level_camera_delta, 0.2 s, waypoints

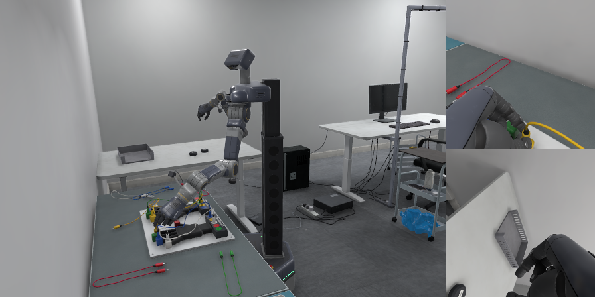R -165 377 2343, -20 77 61, -95 0 -31, 11, tips 16 28 125, 15 65 126, 6 43 74, -10 41 66, -21 39 60. L -296 620 1216, -57 80 20, 36 2 93, 0, tips 14 -38 124, 16 -59 126, 7 -46 62, -10 -43 56, -22 -42 51. Base. Camera 1451, -1 25 97, 100 4 0

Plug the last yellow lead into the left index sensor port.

R500500500500500500499t500500500i500500500m500500500l500500500 L500500500500500500500t503491497i502510497m500500500r500500500l500500500 B500500500
